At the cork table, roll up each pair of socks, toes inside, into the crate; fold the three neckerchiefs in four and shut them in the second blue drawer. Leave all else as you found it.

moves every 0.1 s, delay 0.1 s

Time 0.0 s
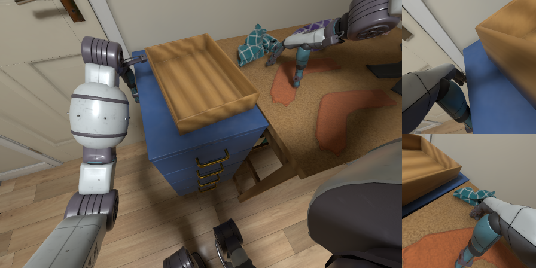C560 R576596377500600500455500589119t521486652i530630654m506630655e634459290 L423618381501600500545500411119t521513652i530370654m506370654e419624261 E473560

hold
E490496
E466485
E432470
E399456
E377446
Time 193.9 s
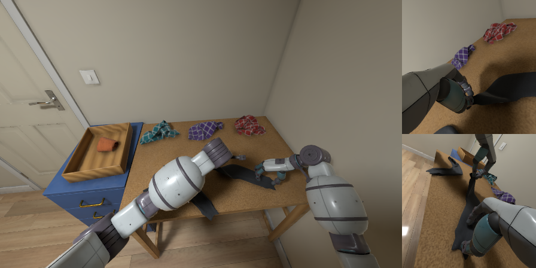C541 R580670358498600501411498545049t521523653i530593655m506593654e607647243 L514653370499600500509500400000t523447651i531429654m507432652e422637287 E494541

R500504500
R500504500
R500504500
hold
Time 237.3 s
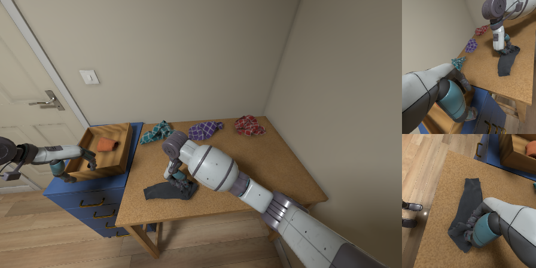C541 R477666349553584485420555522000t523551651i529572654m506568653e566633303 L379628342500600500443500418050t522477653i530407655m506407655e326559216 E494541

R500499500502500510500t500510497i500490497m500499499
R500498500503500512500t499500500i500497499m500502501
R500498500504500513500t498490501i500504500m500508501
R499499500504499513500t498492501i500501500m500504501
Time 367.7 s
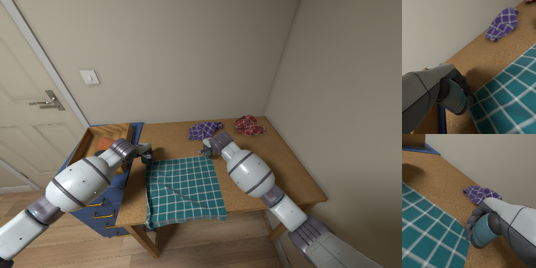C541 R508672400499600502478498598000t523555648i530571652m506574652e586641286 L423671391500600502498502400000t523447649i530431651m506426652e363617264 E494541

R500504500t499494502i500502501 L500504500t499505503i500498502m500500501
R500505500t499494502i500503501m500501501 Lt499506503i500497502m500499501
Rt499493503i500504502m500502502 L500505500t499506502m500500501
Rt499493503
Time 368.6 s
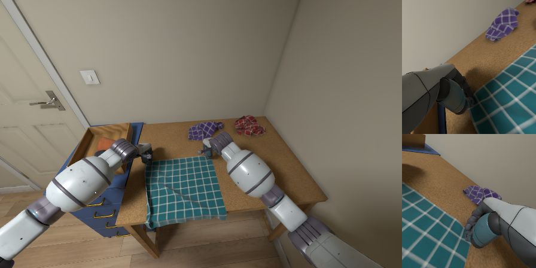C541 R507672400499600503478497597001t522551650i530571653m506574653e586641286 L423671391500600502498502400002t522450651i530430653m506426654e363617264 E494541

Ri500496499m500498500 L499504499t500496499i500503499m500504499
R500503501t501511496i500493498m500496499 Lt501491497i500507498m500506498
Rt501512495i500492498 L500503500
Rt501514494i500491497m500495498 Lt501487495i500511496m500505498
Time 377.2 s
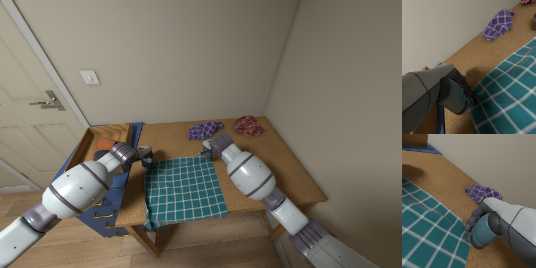C541 R507672396500600501478499598001t522550650i530570653m506573653e586642284 L425671385500600502499502400003t522450651i529427654m506425653e362618260 E494541

Rt502514494i500489496m501495498 Lt502485495i500512496m501506498
R500503500t502515494i499488496m501496498 Lt501486495i500512496m501505498
Rt501514495i499489496 Lt501487495
Rt501512496m500499500 L500504500t501489496i500512496
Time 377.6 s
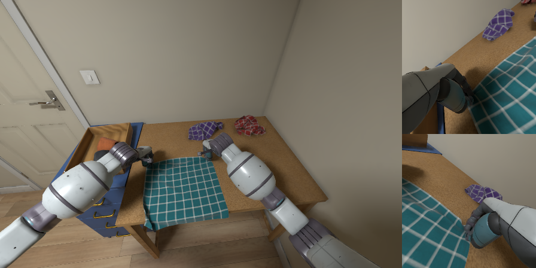C541 R507672396500600501478499598000t522552650i530569653m506568651e586642284 L425671385500600502499502400000t523446650i530428654m506431652e362618260 E494541

Ri500490496m500499500 Lt501491496i500510496m500501500
R501504500t502510497i500490497 Lt500492497i499509497
Rt501508497i500491497m500499500 Lt500494498i499508498m500500501
Rt501511496i499489496m500498500 Lt500491497i499510497m500501500
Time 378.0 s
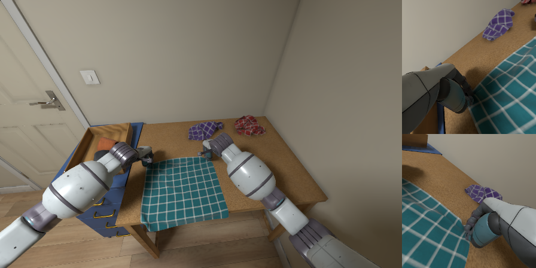C541 R507672396500600501478499598000t522552650i530569653m506568652e586642284 L425671385500600502499502400000t523447650i530429654m506431652e362618260 E494541

Rt502516494i499486495m500497499 Lt502485494i500514495m500503499
Rm500496499 Lt502483493i500515494m500504498
hold
Rt502517493i500485494
R500504501t502518493m500496499 L500503499
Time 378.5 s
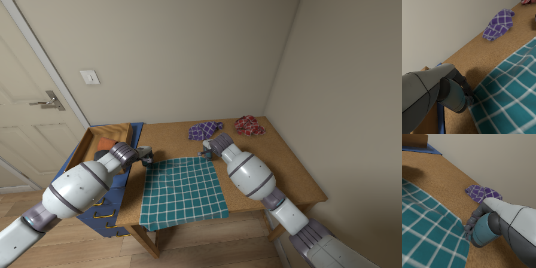C541 R507672396499600501478498597000t522552651i530569654m506567652e586642284 L425671385500600502499502400000t523447651i530429654m506433652e362618260 E494541

hold
R500504500
Lt501483493
Ri499484494m500496498
Lm500503499
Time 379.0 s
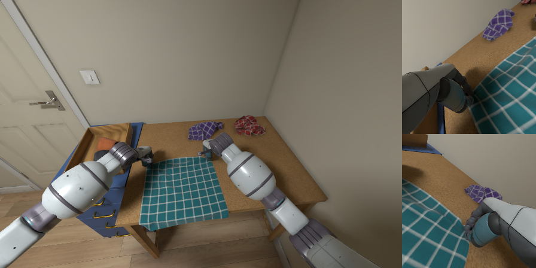C541 R508672396500600501478499598000t522552651i531569654m506566652e586642284 L425671385500600502499502400000t523447651i530429654m506433652e362618260 E494541

hold
Rt502519493 Li499516494
R499502500 L500501501
R499498502 L500497502
R499496504t502519492i498483493 L500495504
R500495506m501496499 L499494506t502482493
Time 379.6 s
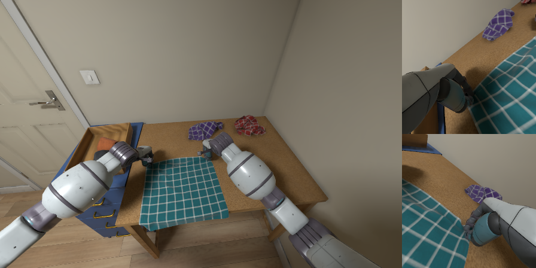C541 R507671396500600501478499598000t523553651i531569654m506565652e586642284 L425670385500600501498501400000t523447651i530429654m506434652e362618260 E494541

R500496506 L499496506499500501500
R500498507 L500498507
R500499508m500496498 L501499508m500503499
R501500509 L502500509i499517494
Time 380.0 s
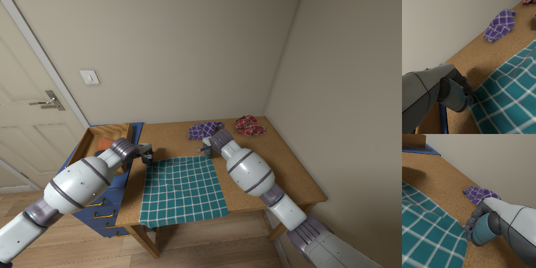C541 R507669399500600501478499598000t522553651i530569654m506565653e585641286 L425669388499600500498500400000t523446651i530429654m506434652e363617262 E494541

R502499509 L502500510
R502500509 L502500510t502482492
R503500510 L502500511t502481492i499517493m500503499
R503500511 L503500512
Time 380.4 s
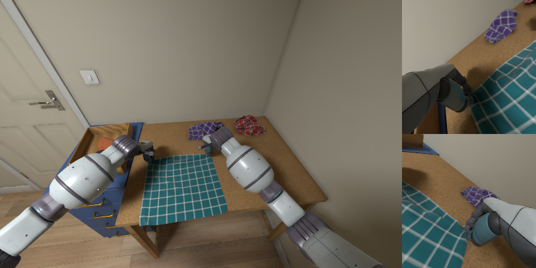C541 R508669403500600501478499598000t522553651i530569654m506565652e585640289 L426668392499600500498500400000t523446651i530429655m506434652e365618266 E494541

R503500512 L503500513
R504501513 L504501513
R505500514 L504501514
R505500514 L505500515
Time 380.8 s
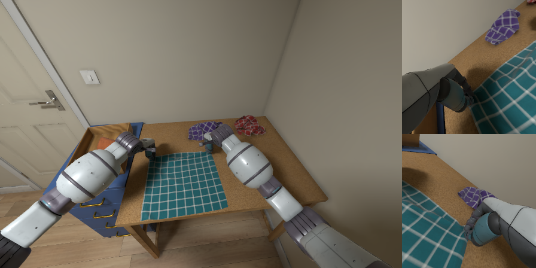C541 R510669408500600501478499598000t522553651i530569654m506565652e584638291 L427668397499600500498500400000t522446651i530429655m506435652e368618270 E494541

R505500515 L504500516
R506500515 L505500516
R506500516 L506500517
R507500517 L506500518501500500500
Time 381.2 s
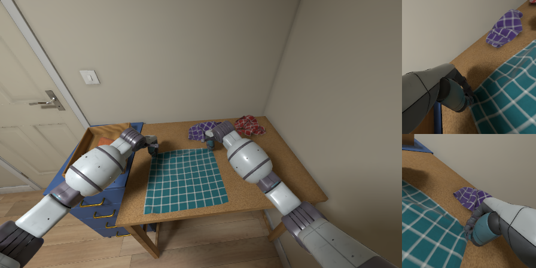C541 R512669414500600501478499597000t522553651i530569654m506565652e583636295 L429668403499600500498500400000t522446651i530429655m506435652e372618275 E494541

R507500518 L507501518
R507501519 L507501519e511497517
R507501517 L507499519
R506500514 L505500515
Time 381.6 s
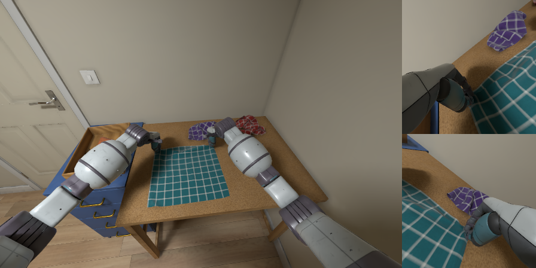C541 R515668422500600501478499598000t522553651i530569654m506565652e581633299 L432668411499600501498501400000t522446651i530429655m506435652e377618281 E494541

R503501508 L503501508
L501500503
hold
R500500499
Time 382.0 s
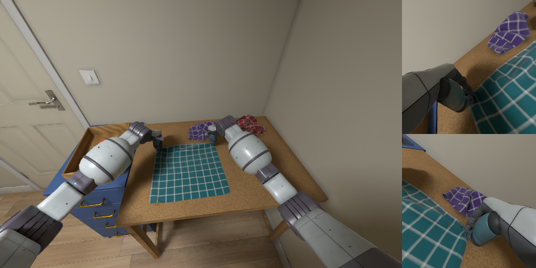C541 R516668425500600501478499598000t522553651i530569654m506565652e580632301 L433668414499600501498501400000t522446651i530429655m506435652e380617284 E494541

hold
hold
R501495497 L501496497
R501489494 L501490493
R501483490501500500500 L502484489501500500500
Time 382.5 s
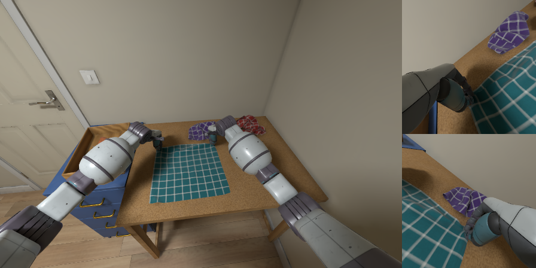C541 R516668424500600501478499598000t522553651i530569654m506565652e581632301 L433667414499600501498501400000t522446651i530429655m506435652e380617284 E494541

R502481487 L502482486
R503481485501500501500 L502482484502500500500
R502481485502500501500 L502481485
R502483485e513500493 L502483484501500499500
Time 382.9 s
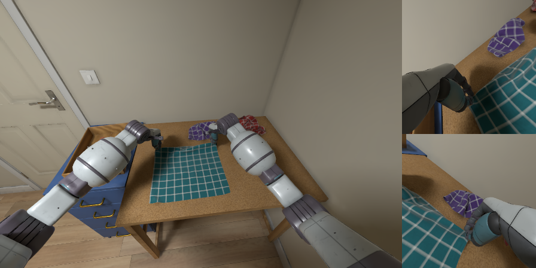C541 R517660419499600503478497597000t522553651i530569654m506565652e584632299 L434660409499600503498503400000t522446651i530429655m506435652e376616281 E494541

R502482485501500500500 L502483484501500499500
R503483484501500500500 L502484483502500500500
R502485482502500501500 L503485482502500500500
R503485481503500501500 L503485480503500500500
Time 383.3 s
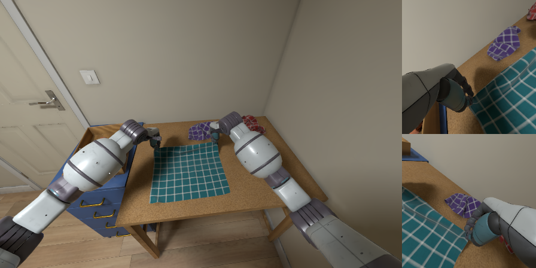C541 R517653413499600505478495597000t522553651i530569654m506565652e589633296 L435653402500600506498506400000t522446651i530429655m506435652e371616276 E494541

R503484480503500501500 L504484480503500500500
R503485479503500501500 L503485479503500500500e487496485
R503484479504500501500 L503484479504500500500e486495486
R503485479504500500500 L503485478504501500500e487497484
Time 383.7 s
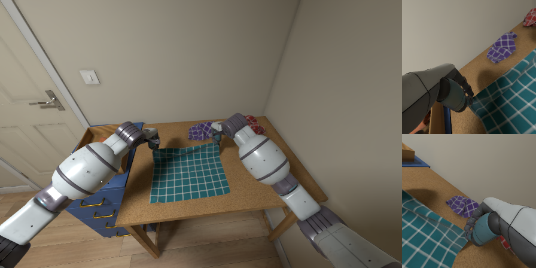C541 R519647405497599510478490597000t522553651i530569654m506565652e594635290 L436647394500599510499510401000t522446651i530429655m506435652e367616271 E494541

R503489478503500500500 L503489477503501500500e489500484
R503489479503500501500 L503488478503500499500
R503492478503499501500 L503492478503500500500
R503495478503499501500 L504495478503500500500
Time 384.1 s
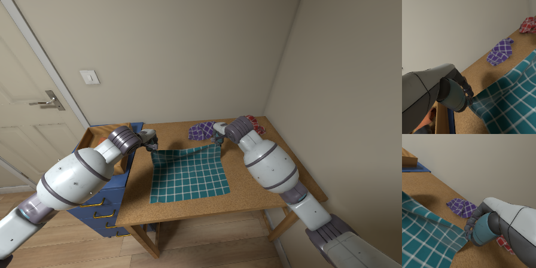C541 R520641397497599516478484596000t522553651i530569654m506565652e599636284 L437641386500599516498516401000t522446651i530429655m506435652e362615264 E494541

R503497479504500501500 L503497478504500500500
R503501479504500501500 L503501478505500500500
R503505479505500501500 L504506478505500500500
R503509479505500501500 L503509478505500500500
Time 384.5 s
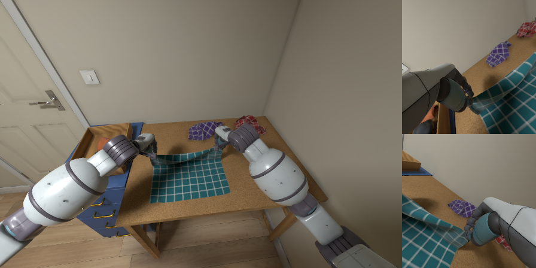C541 R521640388495598521478478595000t522553651i530569654m506565652e603639276 L438640377500598522498522402000t522446651i530430655m506435652e358616256 E494541

R503513479506500501500 L504512478506500500500
R503515479506500501500 L504514478506500500500e494504474
R503516478506500501500 L504516478506500500500
R503517479505500501500 L503517479505500500500
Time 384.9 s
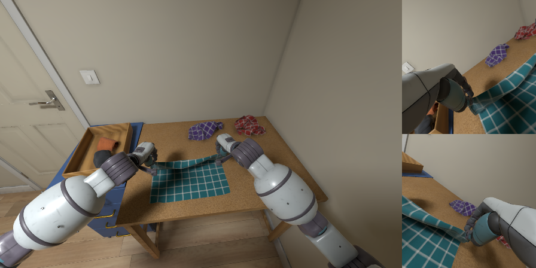C541 R522644380493595529478470593000t522553651i530569654m506565652e608642263 L440644368500595530499530405000t522446651i530430655m506435652e356618246 E494541

R503518479505500501500 L503518479505501500500
R503517481505500501500 L503517480506501500500
R503517481505500501500e508503467 L503517480505500500500
R503517481505500501500 L503517480504500500500
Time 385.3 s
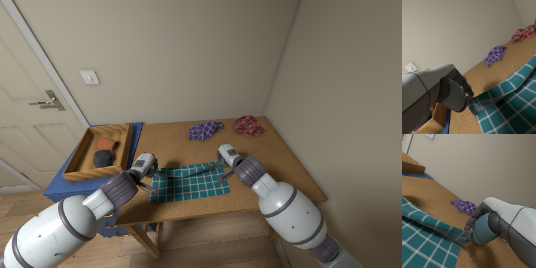C541 R523651372492593536479463591000t522553651i530569654m506565652e610644249 L441651360501593537498537407000t522446651i530430655m506435652e355621235 E494541

R503517481504500501500t502520492 L503516481504500500500
R503517482503500501500 L503517482504500500500
R502517482503500501500 L503517482504500500500
R502518483504500501500i499482493 L502517483503500500500
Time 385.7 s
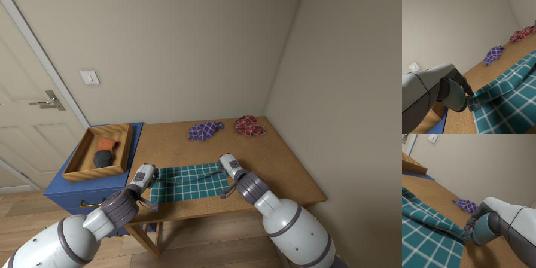C541 R524658365490591541480458588000t522553652i530569654m506565652e612645236 L442658353501590543498543410000t522446651i530430655m506435652e356623225 E494541

R503518484504500501500 L502517483503500500500e502504480
R503515487503500500500 L502514487503500500500e502503484
R501511491502500500500m501495498 L502511491
R500505496 L501505496501500500500
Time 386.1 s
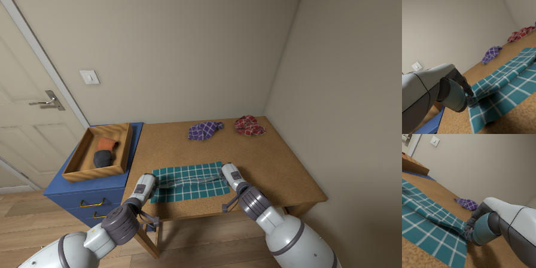C541 R525664358489588546480453586000t522553652i529569655m506565653e612646225 L443664346501588547498547412000t522446651i530430655m506435652e357625217 E494541

R500503498
L500501500
hold
hold
R500501501496500499500 L500501501497500500500
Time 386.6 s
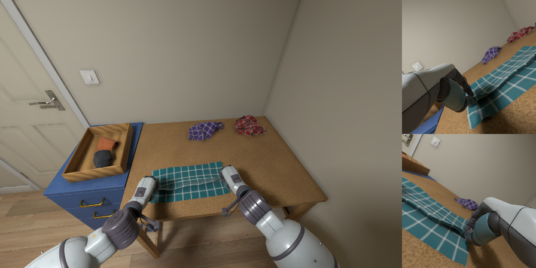C541 R525666357489588547480452586000t522553652i529569655m506565653e611646222 L443666345501588548498548412000t522446651i530430655m506435652e358625215 E494541

R500502501492500499500 L499502502493500500500
R500503503489500498500 L499502504488499500500
R500505502486500497500 L499503504485499500500
R500504502485500496500 L500503503484500500500
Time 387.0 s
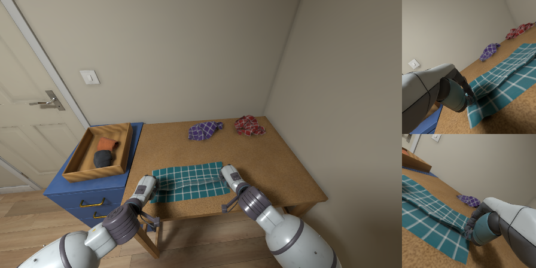C541 R525667357491592539480460590000t522553652i529569655m506565653e613645228 L443667345501592540499540408000t522446651i530430655m506435652e357624220 E494541

R499503502484500496500e502495536 L499503503484500500500
R499501502484500496500 L500501503484500500500
R500500503485500497500 L500500503485500500500
R500501501490500498500t502514495i500487495m500498499 L500500502490500500500t501488495i499513495m500501499
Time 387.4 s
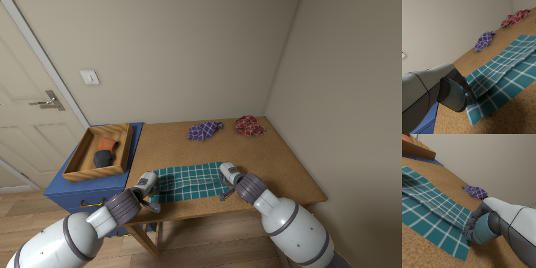C541 R525668357496598518478481596000t522553652i529569655m506565653e614644242 L443668346500598519499519402000t522446651i530430655m506435652e356622230 E494541

Rt500503499i500495498m500502500 L500500501t500500499i500505498m500497501
R500499499t500491502i500504500m499508502 Lt499511502i500497500m500492502
Rt499488502i500505500m499510502 Lt499512502i500496500m500491503
Rt500488502i500506500 Lt500512503
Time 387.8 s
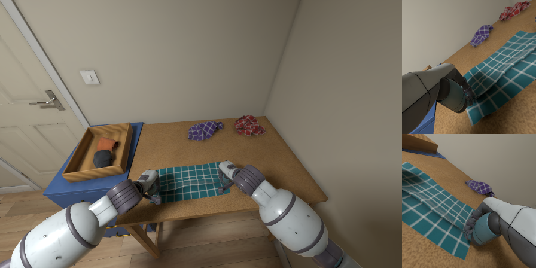C541 R526669357498600510478490597000t521551652i530569655m506567653e613643247 L443668346500599510499510401000t522449651i530430654m506432653e356622235 E494541

Rt500494500i500503500m500503500 Lt500505501m500498501
Rt500499500 Lt500501500
Lt500500499i500499500m500499500
Rt500498500i500502500m500503500 Lt500502500i500498500m500497500
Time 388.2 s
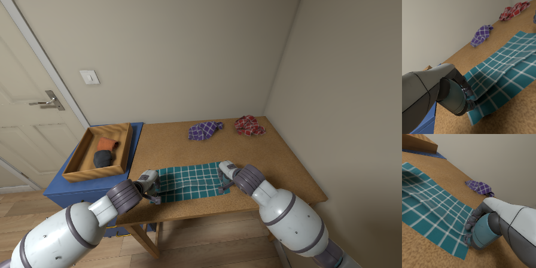C541 R526669357498600510478490597013t521541653i530574655m506574654e613643247 L443668346500599510499510401013t521459653i530426655m506426655e356622234 E494541

hold
Rm500502500 Li500498500
Ri500501500 Lt500502500i500498500
Rt500497500i500503500m500503500 Lt500503500i500497500m500497500
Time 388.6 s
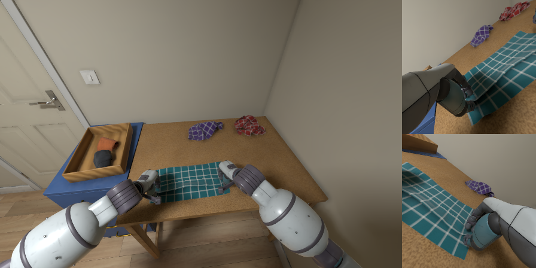C541 R526669357498600510478490597017t521539653i530576655m506577654e613643247 L443668346500599510499510401017t521460653i530424654m506423655e356622235 E494541

Ri500503500 Lt500503500i500497500
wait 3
Rt500499500i500501500m500501500 Lt500501500i500499500m500499500
Rt500497500i500503500m500503500 Lt500503500i500497500m500497500
hold
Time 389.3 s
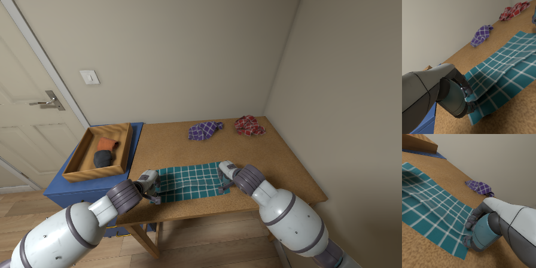C541 R526669357498600510478490597023t521536653i530579655m506580654e613643247 L443668346500599510499510401023t521464653i530420654m506420655e356622235 E494541

hold
hold
Rt501498500i500502500m500501500 Lt501502500i500499500m500499500
hold
Li500499500
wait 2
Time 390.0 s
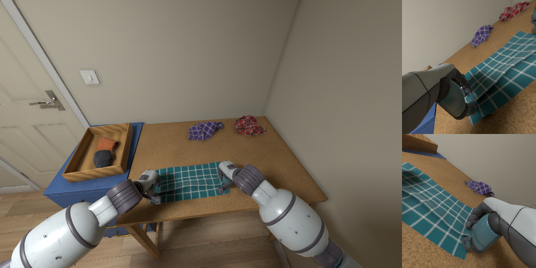C541 R526669357498599510478490597031t522532653i530584655m505583655e613643247 L443668346500599510499510401031t522468653i530417655m506417655e356622235 E494541

R496498503497500499500m500501500 L502498503497500500500m500499500e502499511
R493497506493500499500i500501500 L506496507493500500500t500501500i500499500e505500521
R489496509490500498500 L509496510489500501500
R489498509488500497500t500499500m500501500 L510498511487500501500m500499500
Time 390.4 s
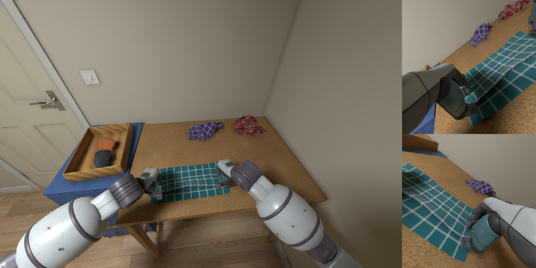C541 R524668358499600504478496597032t522532653i530584655m505584655e611644251 L445667347500600504499504400032t522468653i530416655m506416655e357622239 E494541

R488499508488500497500 L510499509488500500500
R489501506490500498500 L509500508490500500500
R490505503494500499500 L509505504
R493508499 L507508502
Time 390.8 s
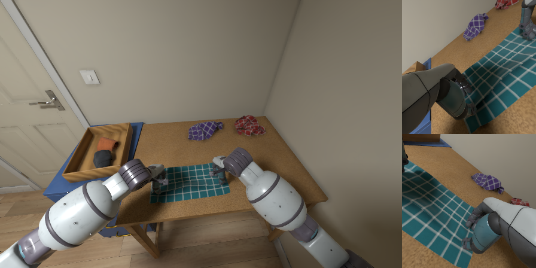C541 R519668360502599489478511597033t522531653i530585655m505585655e604644263 L449667350500599489498489401033t521469653i530416655m506415655e363624250 E494541

R497506494 L505507494
R500502489 L503502489500500500500
R501500486 L502500486
R502501485 L502500486
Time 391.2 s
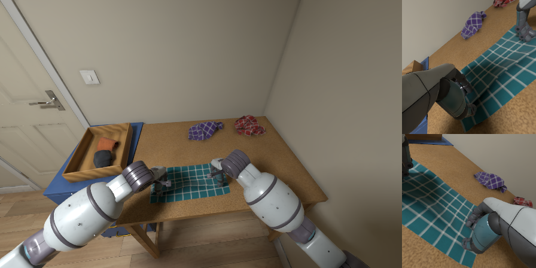C541 R518670358502599488478512597033t522531653i530585655m505585655e602645262 L450669347500599488498488401033t521469653i530416655m506415655e365625250 E494541

R502500486 L501500486
R502500486 L501500486
R501500486 L502500486
R501500486 L502500486e495497494
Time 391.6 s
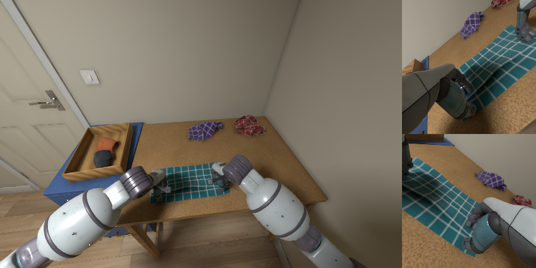C541 R519670352502599488478512597033t522531653i530585655m505585655e604645258 L451669342500599488498488401033t521469653i530416655m506415655e363625246 E494541

R501500487 L501500486
R501500486 L501500487
R502500486 L502501487
R502500486 L502499487
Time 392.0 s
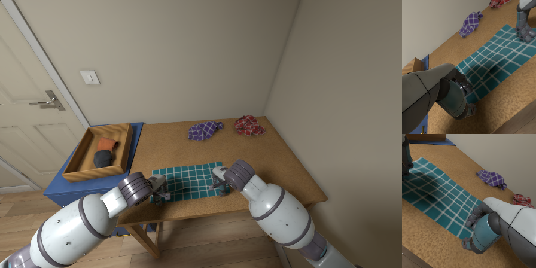C541 R519670346502599488478512597033t522531653i530585655m505585655e606646254 L452669336500599488498488401033t521469653i530416655m506415655e361625243 E494541

R502500486e507498493 L501499487
R501500486 L501500486
R501500487 L501501486
R501500487 L501500487
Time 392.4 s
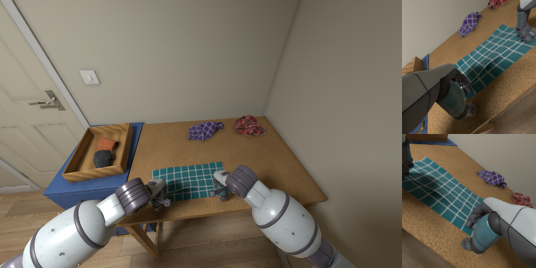C541 R520670340502599488478512597033t522531653i530585655m505585655e609645250 L452669330500599488498488401033t521469653i530416655m506415655e360624240 E494541

R501500489 L502500490
R501500493 L501500493
R501501496
L500500499
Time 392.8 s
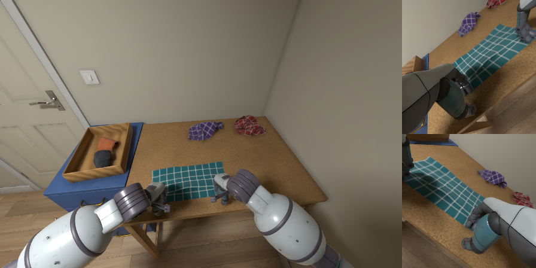C541 R520670336502599488478512597033t522531653i530585655m505585655e610645247 L452669327499599488498488401033t521469653i530416655m506415655e359624238 E494541

hold
hold
R500493501503500500500m500499500 L500493501503500500500m500501500
R500486502506500500500t500502500i500498500m500498500 L500487502505500500500t500499500i500501500m500502500
R499485504507500501500t500504499 L500486504506500500500t500496499i500502499m500502499
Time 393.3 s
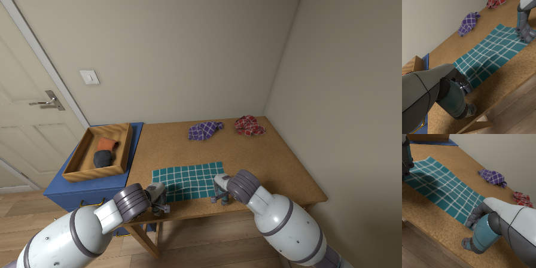C541 R520669336502599489478511597033t522531653i530585655m505585655e611645246 L452668327499599489498489401033t521469653i530416655m506415655e359624237 E494541

R499490507505500501500t500502500i500499500 L499491507505500500500t500498500i500501500m500502500
R497495513503500501500t500502500i500499500 L500496513503500500500
R495497519t500505499i500497499m500498499 L500498519t500495499i500503499m500502499
R493499523t500502500i500497500m500497500 L501500523t500499500i500501500m500502500e505501515
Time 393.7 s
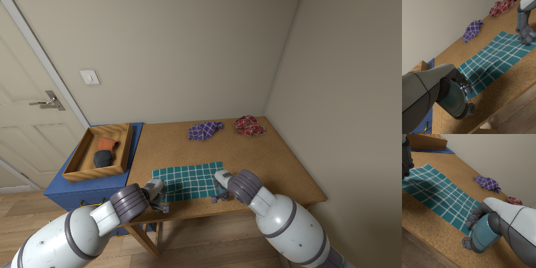C541 R520664340501600497478503597029t522534653i530583655m505583655e611645247 L452664330500600496499496400029t522466653i530417654m506417655e359624238 E494541

R492499526t500503499m500498499 L501500525t500499500e506501517
R491499527t500499501i500501501m500500501 L501500527t500494499i500503500m500503500e507502518
R491500528t500501500i500498500m500497500 L501500528t500499500i500501500m500502500
R492499529t500502500i500497499m500499500 L500499529t500498500i500504500m500502500
